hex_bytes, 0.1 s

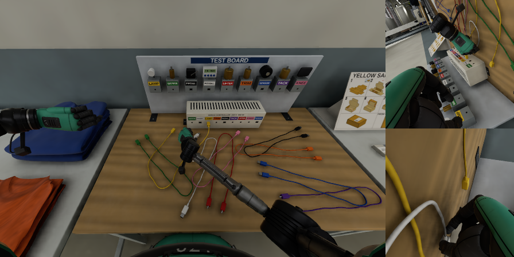R 2 555 455, 52 60 61, -80 8 60, 3, tips 15 34 125, 16 61 125, 7 42 69, -10 40 61, -22 40 55. L -361 334 381, 29 37 88, -94 -7 34, 15, tips 15 -26 124, 15 -68 125, 7 -44 74, -10 -40 66, -21 -39 59. Base. Head 0 43. Camera 569, 0 73 69, 100 0 0

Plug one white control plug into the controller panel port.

800800800800800800D588008008008008008008007FD813800800800800800800800800800800800800D7A800800800800800800800800800800800800800800800800800800800800
